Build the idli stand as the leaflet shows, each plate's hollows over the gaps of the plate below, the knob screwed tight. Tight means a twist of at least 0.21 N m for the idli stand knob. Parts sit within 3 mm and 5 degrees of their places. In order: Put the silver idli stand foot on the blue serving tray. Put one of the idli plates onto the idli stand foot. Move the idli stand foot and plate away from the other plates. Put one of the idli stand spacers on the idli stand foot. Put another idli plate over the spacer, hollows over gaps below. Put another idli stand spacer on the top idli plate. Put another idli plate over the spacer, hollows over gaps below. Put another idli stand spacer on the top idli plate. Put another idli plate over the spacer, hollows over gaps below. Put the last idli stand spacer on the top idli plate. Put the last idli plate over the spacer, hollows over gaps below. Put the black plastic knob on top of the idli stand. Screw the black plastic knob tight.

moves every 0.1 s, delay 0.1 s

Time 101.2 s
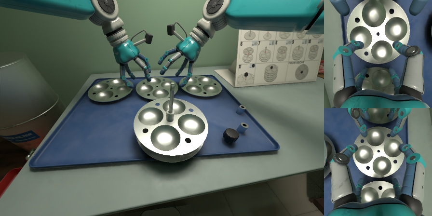C541 R511545348442581494550542576113t500437624i564500623m500563623r436500623e590495297 L481548348536593504573475436085t500550624i549500623m500451623r451500623e421483288 E494542

hold
hold
R498506500e497501501 L502505499
R496514500500499501500e493505500 L504512499
R496515500 L504514499
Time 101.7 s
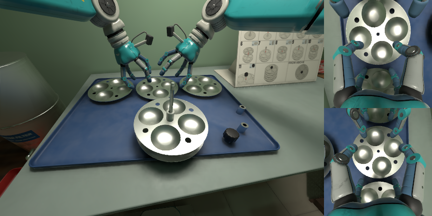C541 R510547348442581494550542576113t500437624i564500623m500563623r436500623e590495298 L481550348536593504573475436085t500550624i549500623m500451623r451500623e422483288 E494542

R498512499501500500500 L503511500
R499509498 L502509499
R499507499 L502507499
R499505500 L501505500
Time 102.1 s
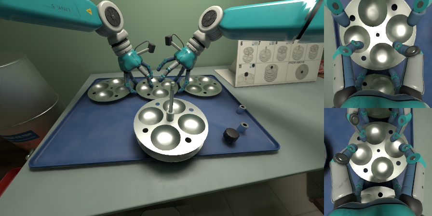C541 R509552348442581494550541576113t500437624i564500623m500563623r436500623e587497297 L483555348536593504573475436085t500550624i549500623m500451623r451500623e425486287 E494542

R499504499 L501503499
L501501499
hold
hold
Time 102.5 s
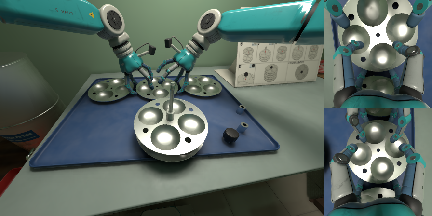C541 R509553349442581494550541576113t500437624i564500623m500563623r437500623e586498297 L483556348535593504573475437085t500550624i549500623m500451623r451500623e426487287 E494542

R499500499500500502500 L501500499501501498500
R499499499500500504500 L501499499501501496500
R500498499499500507500 L501498499501500493500
R500498499499500510500 L502497499501500490500r499500501
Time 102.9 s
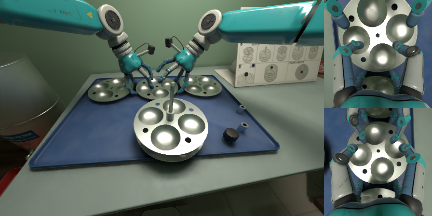C541 R509553348439579493548543576114t500437624i564500623m500564623r436500623e587499297 L483556348539592504572473436086t500550624i549500623m500451623r451500623e425488287 E494542

R499498499499500511500 L502497499501500489500
R499498499499500511500 L503498500501500489500
R498498498499500511500 L504498500501500489500r500500501
R498498498499500511500m500499500 L505498499502500489500
